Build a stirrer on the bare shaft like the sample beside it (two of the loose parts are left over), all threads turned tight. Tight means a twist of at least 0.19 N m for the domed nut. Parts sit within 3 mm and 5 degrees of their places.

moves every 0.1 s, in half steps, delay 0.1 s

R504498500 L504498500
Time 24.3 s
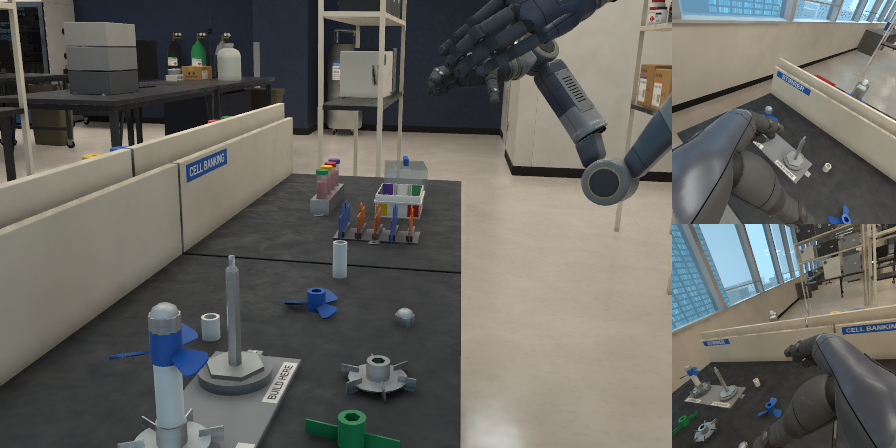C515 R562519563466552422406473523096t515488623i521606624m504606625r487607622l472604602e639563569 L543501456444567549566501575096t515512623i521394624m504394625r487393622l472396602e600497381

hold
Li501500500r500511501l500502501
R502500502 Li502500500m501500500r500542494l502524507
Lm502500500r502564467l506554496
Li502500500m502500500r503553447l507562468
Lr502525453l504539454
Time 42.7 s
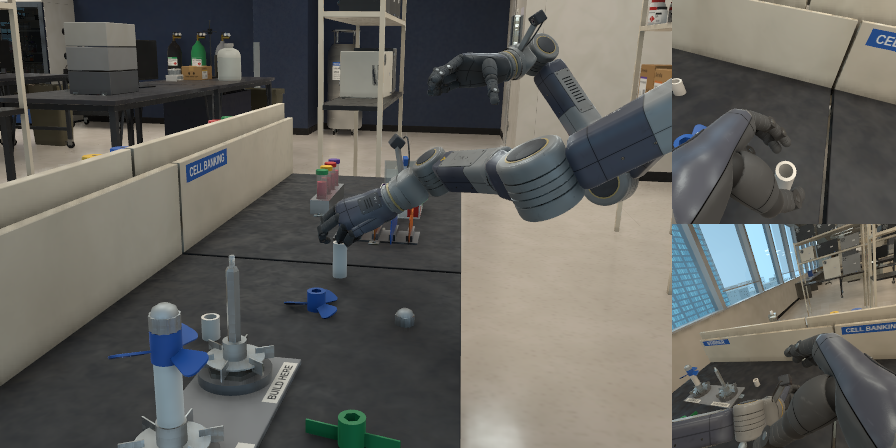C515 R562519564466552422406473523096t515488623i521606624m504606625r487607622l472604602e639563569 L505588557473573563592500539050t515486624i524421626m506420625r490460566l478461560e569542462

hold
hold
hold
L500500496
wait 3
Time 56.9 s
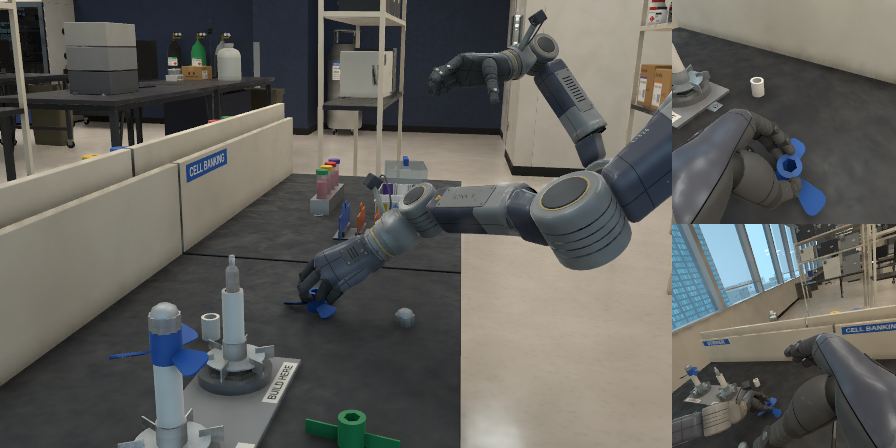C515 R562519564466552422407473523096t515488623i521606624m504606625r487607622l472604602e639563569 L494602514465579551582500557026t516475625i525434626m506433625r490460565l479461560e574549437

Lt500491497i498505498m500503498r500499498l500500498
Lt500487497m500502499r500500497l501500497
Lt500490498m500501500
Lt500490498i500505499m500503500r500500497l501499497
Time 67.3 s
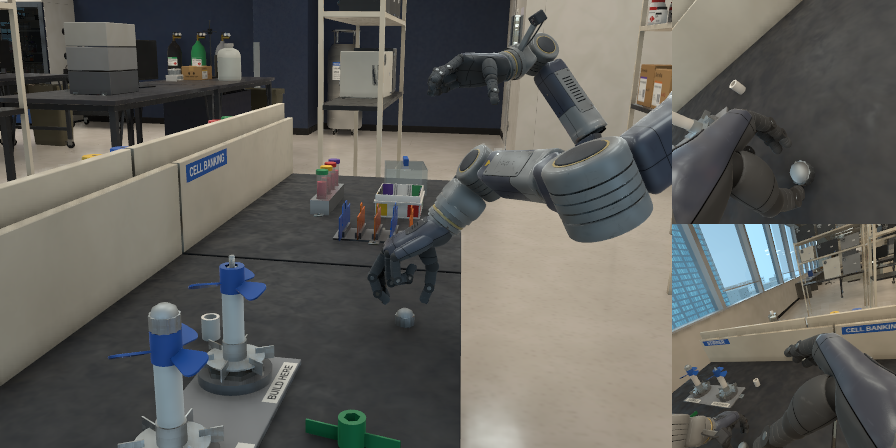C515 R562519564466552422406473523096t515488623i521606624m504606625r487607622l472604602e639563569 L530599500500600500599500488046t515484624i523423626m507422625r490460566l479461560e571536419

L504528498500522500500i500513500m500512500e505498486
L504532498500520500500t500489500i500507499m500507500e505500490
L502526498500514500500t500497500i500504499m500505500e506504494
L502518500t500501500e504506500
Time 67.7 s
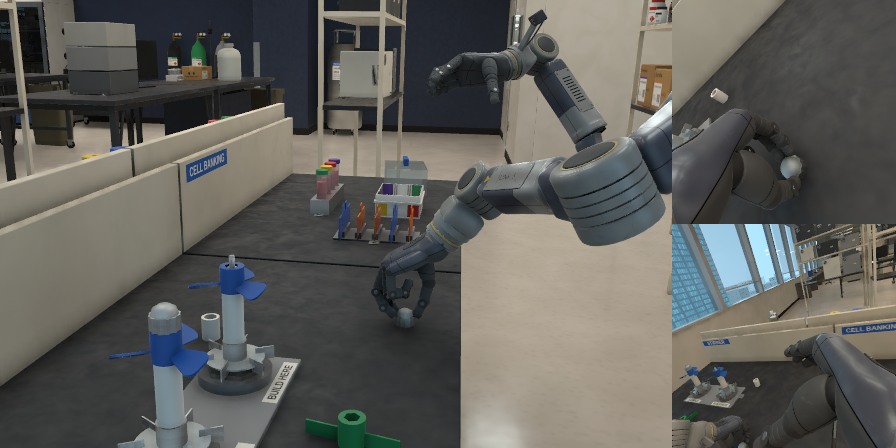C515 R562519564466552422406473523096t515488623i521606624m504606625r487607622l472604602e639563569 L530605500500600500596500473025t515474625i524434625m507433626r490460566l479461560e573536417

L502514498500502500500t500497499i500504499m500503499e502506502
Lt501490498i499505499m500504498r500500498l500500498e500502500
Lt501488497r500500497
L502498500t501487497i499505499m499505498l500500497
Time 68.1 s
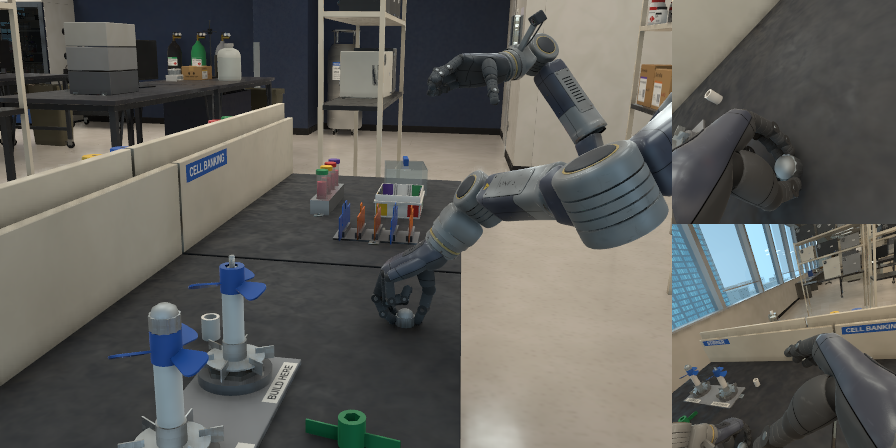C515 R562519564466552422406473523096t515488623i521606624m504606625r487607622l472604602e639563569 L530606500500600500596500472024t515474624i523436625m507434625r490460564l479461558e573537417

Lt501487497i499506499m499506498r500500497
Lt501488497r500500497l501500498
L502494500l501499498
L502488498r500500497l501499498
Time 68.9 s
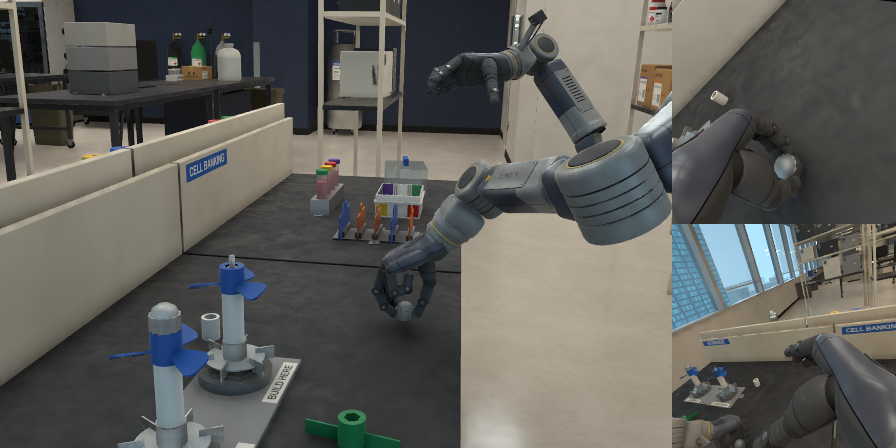C515 R562519564466552422406473523096t515488623i521606624m504606625r487607622l472604602e639563569 L530601497500600500596500474023t515473624i523436626m506434625r491460558l479460553e573535414

L499464478500484500500e499486490
L501468478500478500500e498490496
L501468476500472500500t500488497r500499499l500499499e498494498
L498466474500468500500e498500502
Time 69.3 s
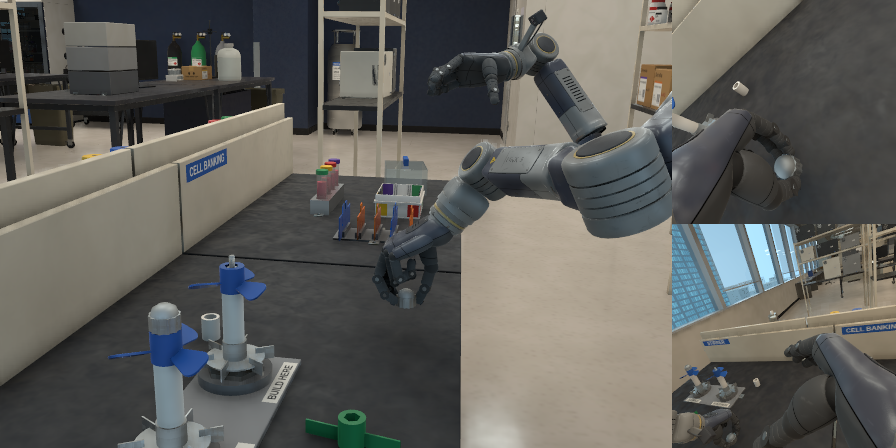C515 R562519564466552422406473523096t515488623i521606624m504606625r487607622l472604602e639563569 L529594492500600500599500490023t515473624i523436626m506434625r490459557l479459552e573533412

L498468472500466500500e496498504
L500470472500466500500r500498499l500499499e494496506
L500468472500464500500
L500470474498464500500
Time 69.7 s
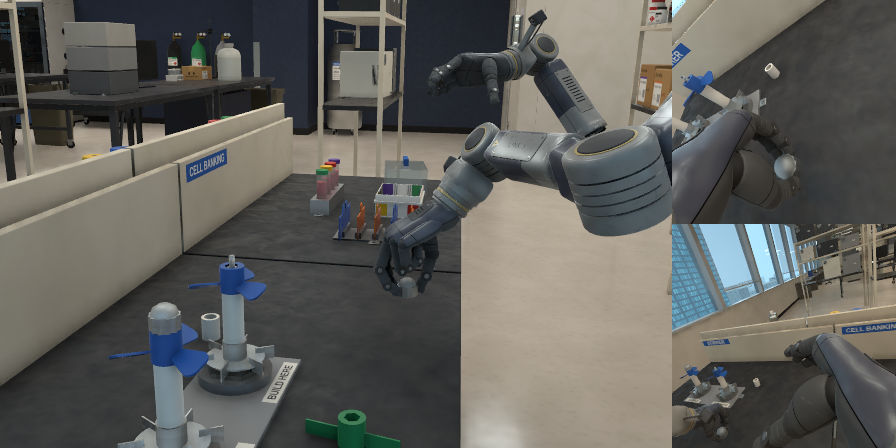C515 R562519564466552422406473523096t515488623i521606624m504606625r487607622l472604602e639563569 L529587486500600501599500517023t515473624i523436626m506434625r490457556l478458551e573532413

L501472476498464500500
L498472474500464500500
L498472474500464500500e491494513
L500474474500464500500
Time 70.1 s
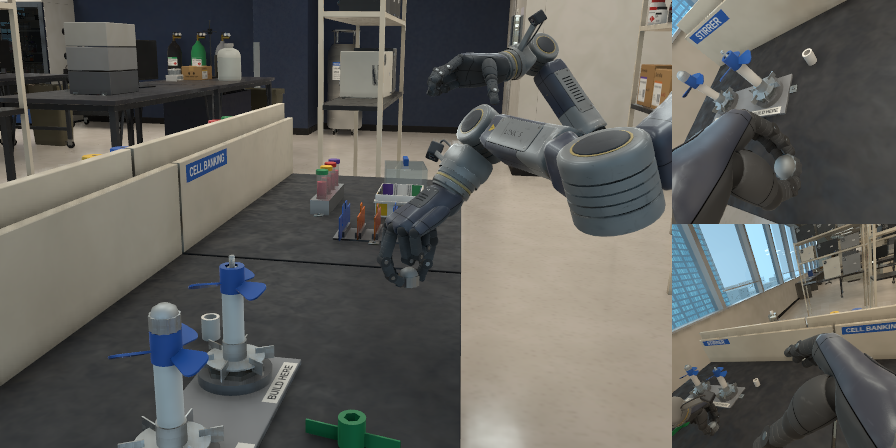C515 R562519564466552422406473523096t515488623i521606624m504606625r487607622l472604602e639563569 L528581480500600501590500544023t515473624i523436626m506434625r490457556l478458551e571532415

L500474474498464500500
L500474474498464500500
L501474476500464500500e491494513
L501476476500464500500e488482509
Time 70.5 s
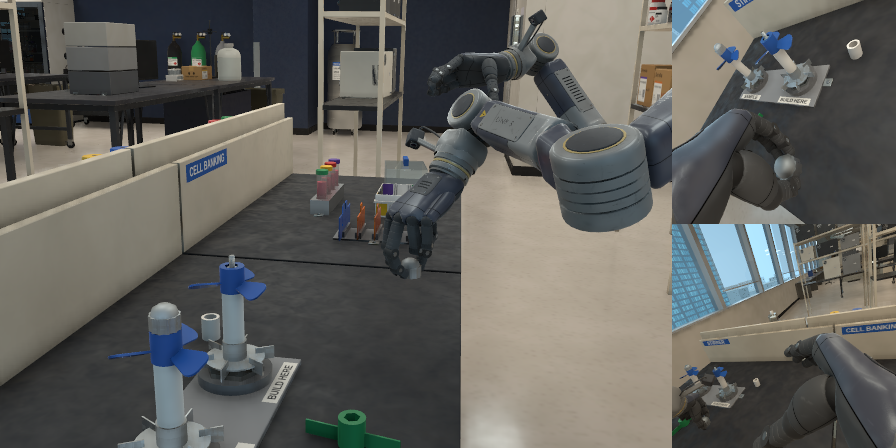C515 R562519564466552422406473523096t515488623i521606624m504606625r487607622l472604602e639563569 L528576474500600500574500567023t515473624i523436626m506434625r490457556l478458551e570532418

L498474474500464500500e484470507
L498474472500464500500e484464505
L500472472500466500500e484458505
L500472472500466500500e484442501
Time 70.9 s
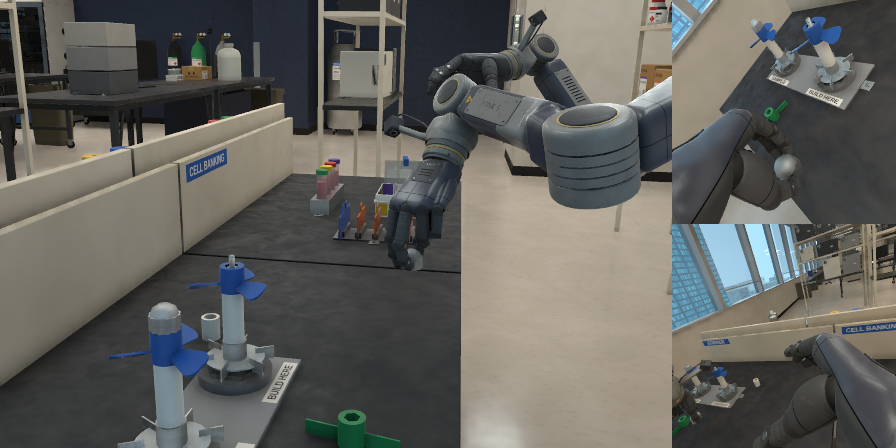C515 R562519564466552422406473523096t515488623i521606624m504606625r487607622l472604602e639563569 L527570468500600501553500585023t515473624i523436626m506434625r490457556l478458551e567524418

L500472472500464500500e484434501
L498472470500464500500e488432499
L498470470500464500500e492434498
L500470468500466500500e496440498
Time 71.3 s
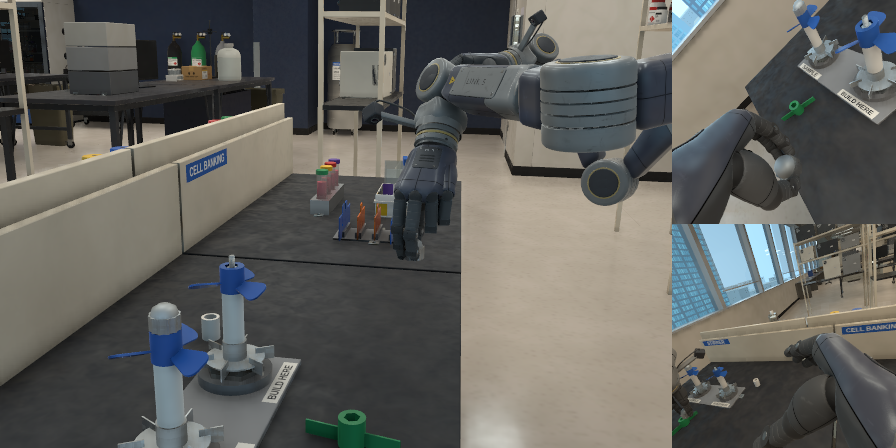C515 R562519564466552422406473523096t515488623i521606624m504606625r487607622l472604602e638563569 L526563461499600500524500597023t515473624i523436626m506434625r490457556l478458551e565510417

L500472470500470498500e498452498
L500474472500474500500e502458498
L501478476500478500500e502470498
L501482482500484500500e500480502
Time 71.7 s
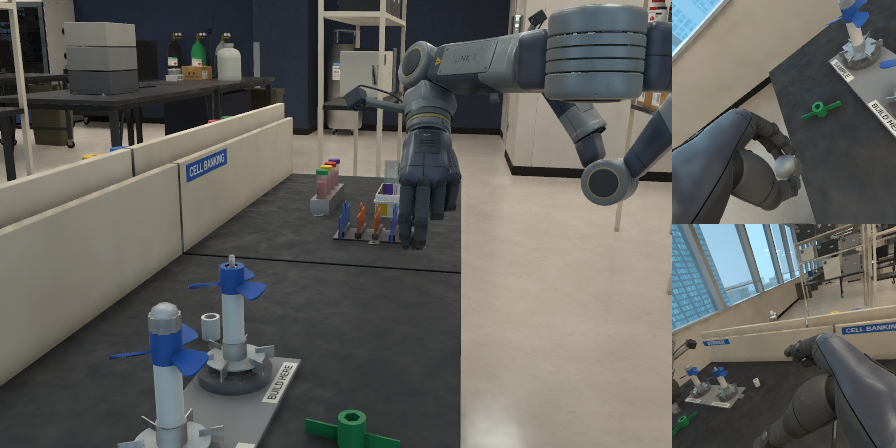C515 R562519564466552422406473523096t515488623i521606624m504606625r487607622l472604602e638563569 L526559456500600500507500600023t515473624i523436626m506434625r490457556l478458551e565501416

L499486488500490500500e500480502
L501490490500492500500e502480500
L504492494
hold
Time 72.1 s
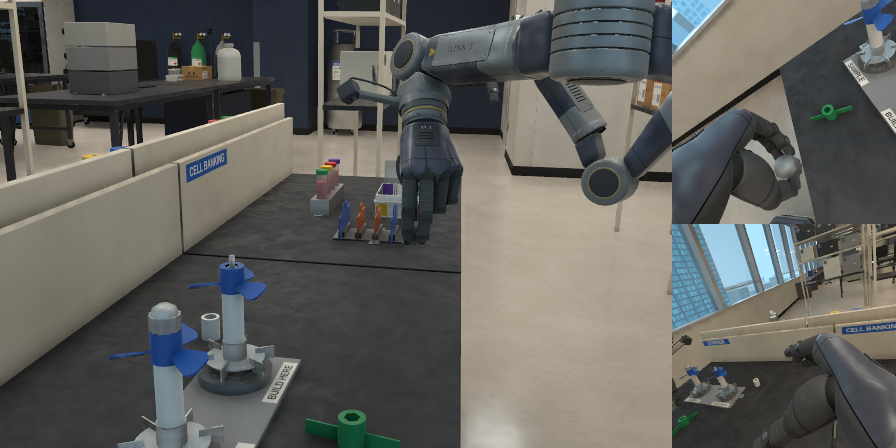C515 R562519564466552422406473523096t515488623i521606624m504606625r487607622l472604602e639563569 L526557453499600501501499600023t515473624i523436626m506434625r490457556l478458551e566496415

hold
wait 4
L504500502
hold
hold
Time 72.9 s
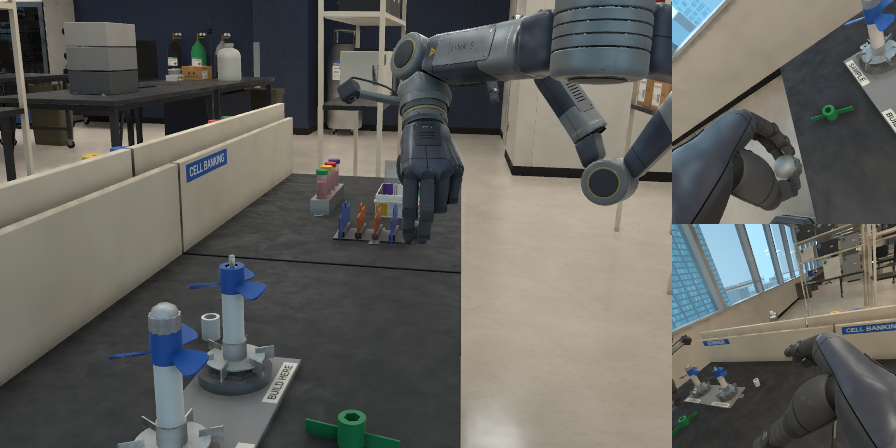C515 R562519564466552422406473523096t515488623i521606624m504606625r487607622l472604602e639563569 L526557454500600500501500600023t515473624i523436626m506434625r490457556l478458551e566497415

hold
B502501500
B510505500
L500498500 B520511500
B530516500
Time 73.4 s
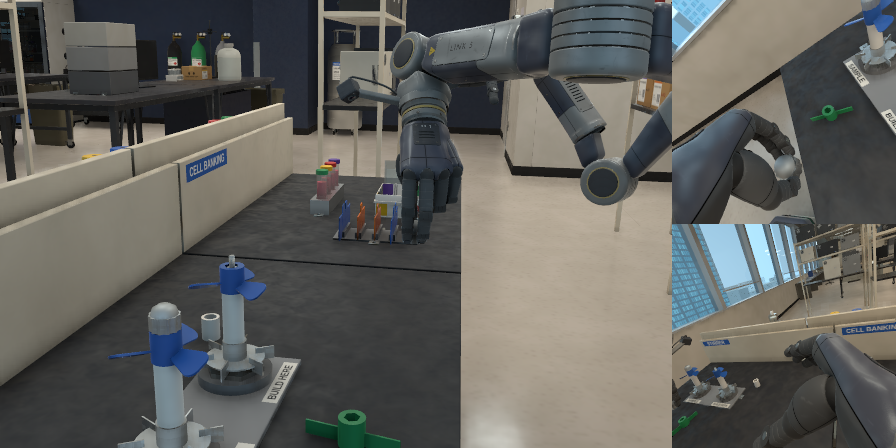C515 R560518564466552422407472523096t515488623i521606624m504606625r487607622l472604602e634563568 L524556454499600500501500600023t515473624i523436626m506434625r490457556l478458551e561497415

B538520500
B545524500
B549526500
B550526500
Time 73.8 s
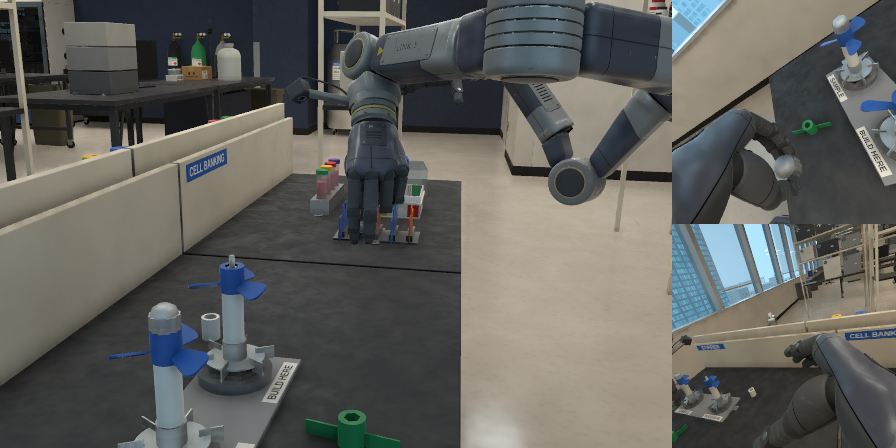C515 R538519563466552422406473523096t515488623i521606624m504606625r487607622l472604602e612563567 L502557453500600500501500600023t515473624i523436626m506434625r490457556l478458551e539497414

B549526500
B547525500
B542522499
B535519500
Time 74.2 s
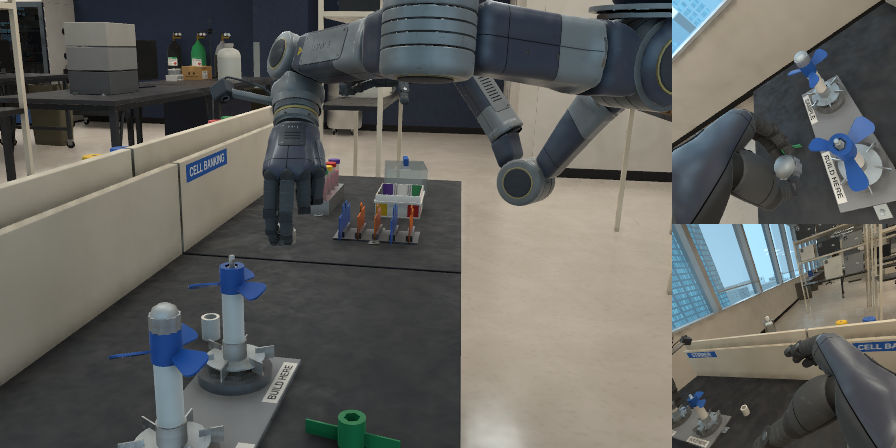C515 R514519561466552422406473523096t515488623i521606624m504606625r487607622l472604602e589563566 L478557451500600500501500600023t515473624i523436626m506434625r490457556l478458551e515497413

B527514500
B518509500
hold
hold
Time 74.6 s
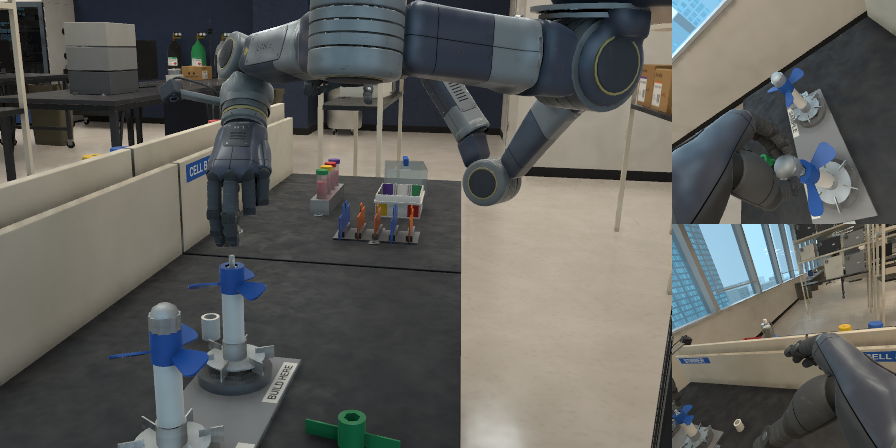C515 R501519561466552422406473523096t515488623i521606624m504606625r487607622l472604602e579563566 L466558451500600500501500600023t515473624i523436626m506434625r490457556l478458551e506496412

hold
hold
hold
hold
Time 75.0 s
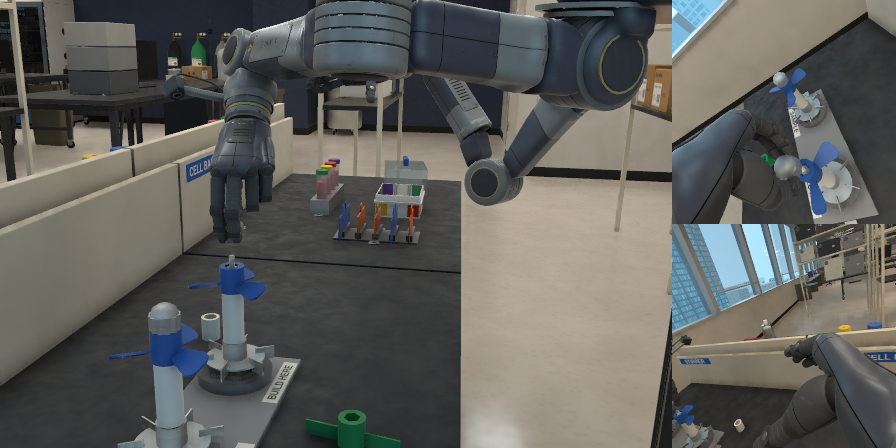C515 R503519561466552422407472523096t515488623i521606624m504606625r487607622l472604602e580563566 L467557451499600501501500600023t515473624i523436626m506434625r490457556l478458551e506497413

hold
hold
hold
hold
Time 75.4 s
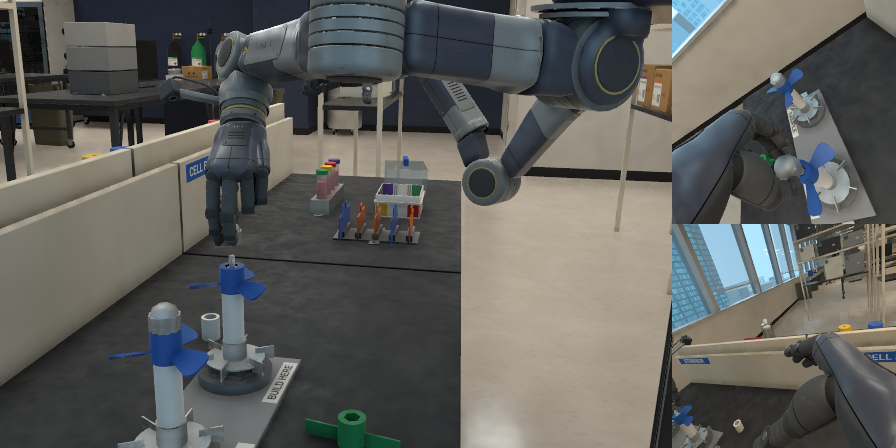C515 R502519561466552422406473523096t515488623i521606624m504606625r487607622l472604602e579563566 L466557451500600500501500600023t515473624i523436626m506434625r490457556l478458551e506497413

L504506498
L502516496e498496504
L502516496e498488506
L504512498e498490506
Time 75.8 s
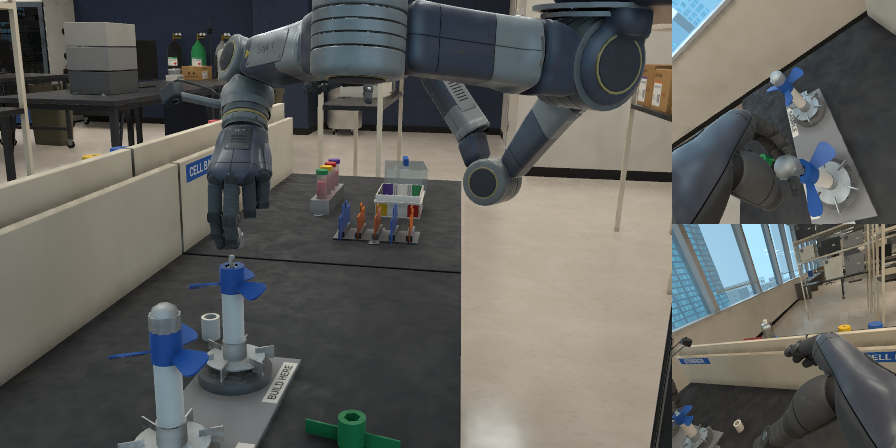C515 R502519561466552422406473523096t515488623i521606624m504606625r487607622l472604602e579563566 L467560450500600500501500600023t515473624i523436626m506434625r490457556l478458551e506496413

L504512500e498492506
L504510500e497490510
L502510500e497492510
L502508500e497492510
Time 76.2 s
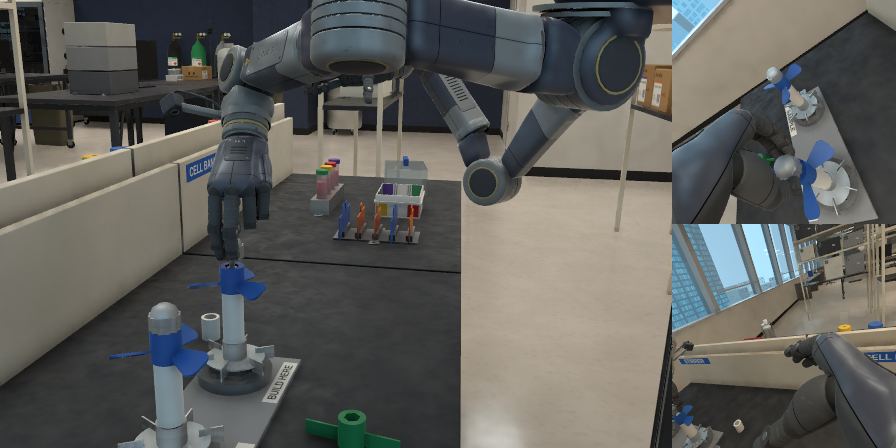C515 R502519561466552422407473523096t515488623i521606624m504606625r487607622l472604602e579563566 L467563450500600500501500600023t515473624i523436626m506434625r490457556l478458551e506494414

L502504502e497490510
L502500502500502500500e498488508
L502500502500514500500e502490500
L502500502500532500500
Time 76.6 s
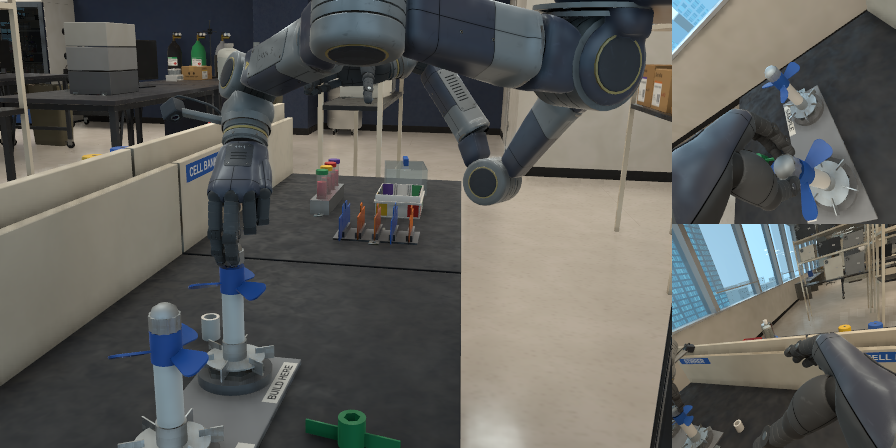C515 R502519561466552422407473523096t515488623i521606624m504606625r487607622l472604602e579563566 L467564450500600500503500600023t514473624i523436626m506434625r490457556l478458551e506491414

L504500502500560500500
L504500504500588500500e529502446
L504500504500600500500e542518425
L506500504502602500500t499489497i499507498m501507497
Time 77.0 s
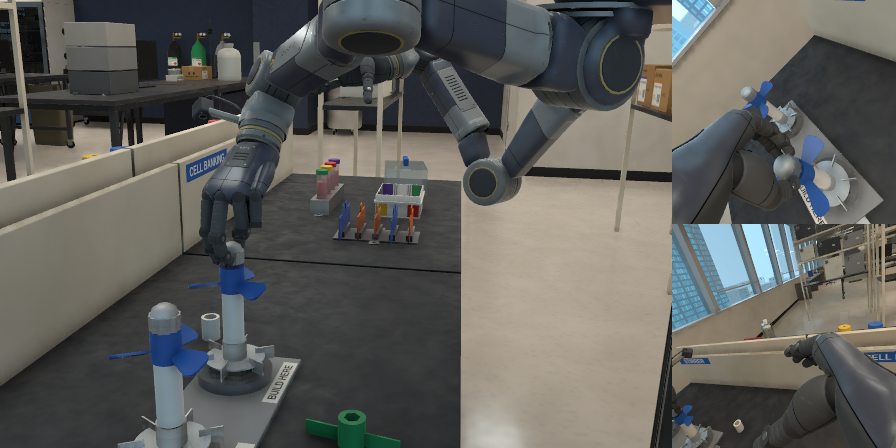C515 R502519561466552422406473523096t515488623i521606624m504606625r487607622l472604602e579563566 L467564450500600500553500585023t515473624i523436626m506434625r490457556l478458551e513491403

L506500504500602500500
L506500504500602500500e572492428
L508500502500600500500
L508500502502596500500e573490448
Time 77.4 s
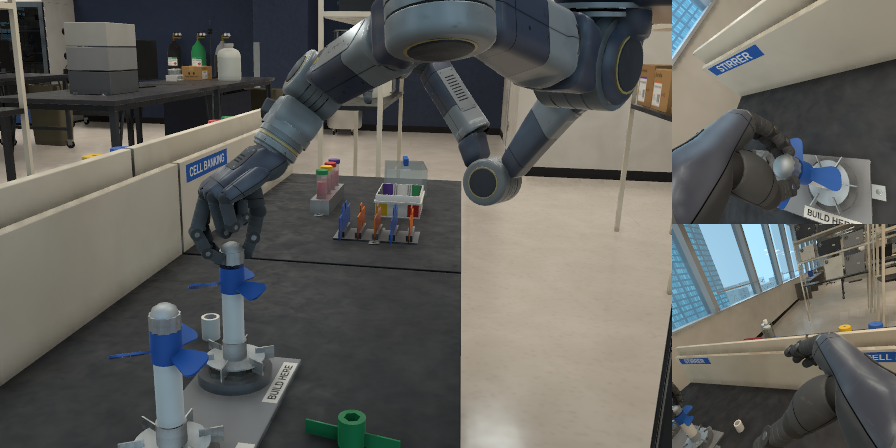C515 R502519561466552422406473523096t515488623i521606624m504606625r487607622l472604602e579563566 L467564451500600499597500523023t514473624i523436625m507433625r490457556l478458551e528490387

L508500502502582500500e556490465
L506500500502568500500t502490498m500507498e539490478
L506500500500562498500
L506500498500558500500
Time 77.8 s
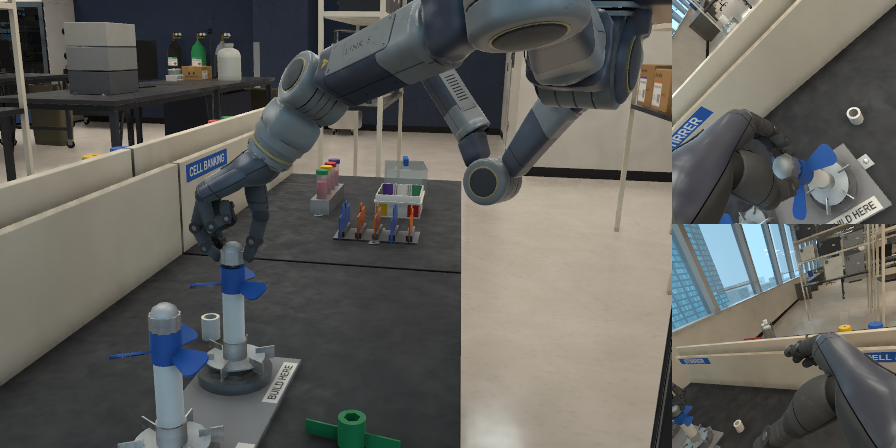C515 R502519561466552422406473523096t515488623i521606624m504606625r487607622l472604602e579563566 L468564451500600500593500463023t513473624i523437625m507433625r490457556l478458551e538487381

L504500498502556500500
L504500498502558498500e505550488
L504500498500560498500
L506500498500568500500
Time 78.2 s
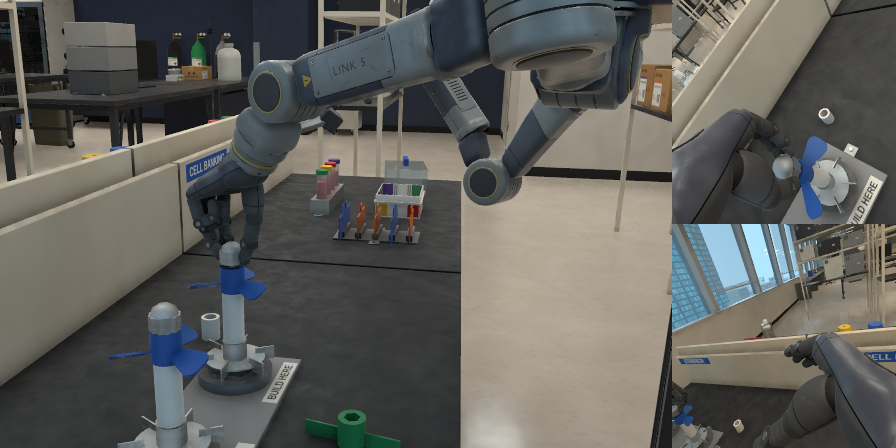C515 R502519561466552422406473523096t515488623i521606624m504606625r487607622l472604602e579563566 L468564450500600500568500427023t514473624i523437625m507433625r490457556l478458551e540497378

L506500498500578500500e475568510
L506500498500588500500
L504500498500596500500t502489497e434532542
L504500498500602500500
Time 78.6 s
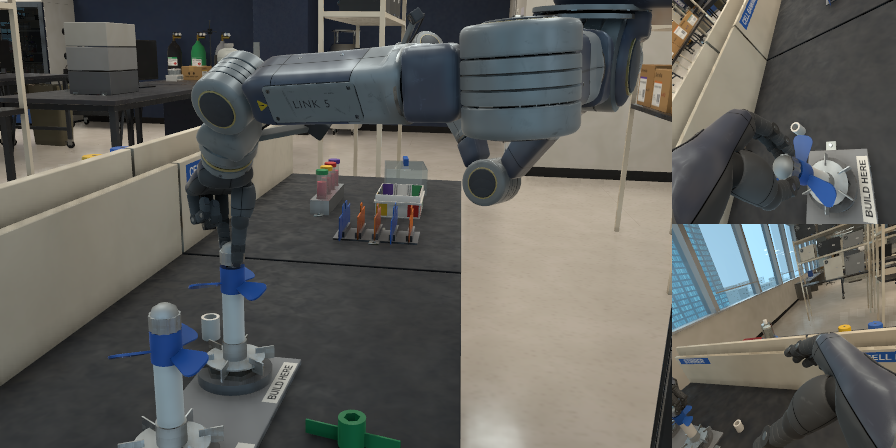C515 R502519561466552422407473523096t515488623i521606624m504606625r487607622l472604602e579563566 L469564450500600500504500400022t514473624i523437625m507433625r490457556l478458551e531509383

L504500496498602500500e418504567
L502500496498602500500
L502500498498604500500e423490585
L502500498500580500500
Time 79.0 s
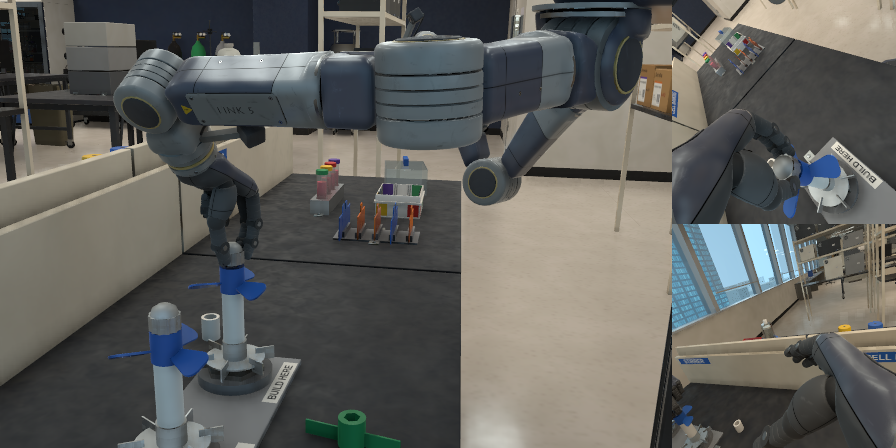C515 R502519561466552422406473523096t515488623i521606624m504606625r487607622l472604602e579563566 L468564449500600500440500420022t515473624i523437625m507434625r490457556l478458551e515509399

L502498498500538500500
hold
hold
L504500500
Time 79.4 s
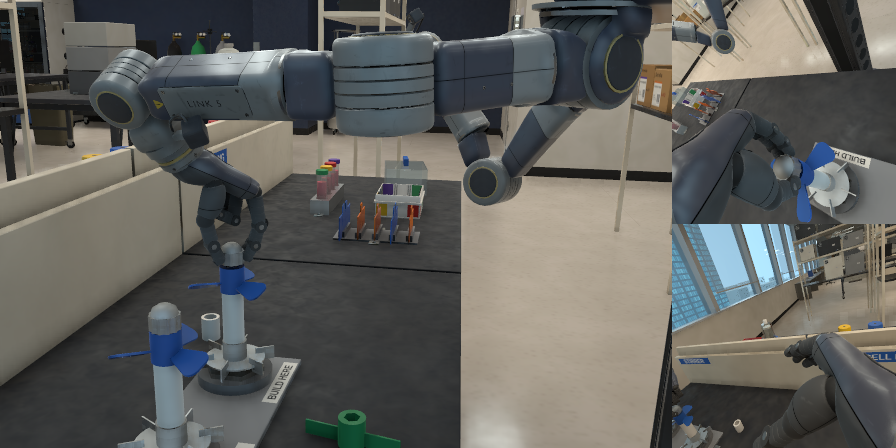C515 R502519561466552422406473523096t515488623i521606624m504606625r487607622l472604602e580563566 L468564449500600501421501439022t515473624i523437625m507434625r490457556l478458551e512508402

hold
Le498516504
Le500526504
Lt501492498i499503499m500504498
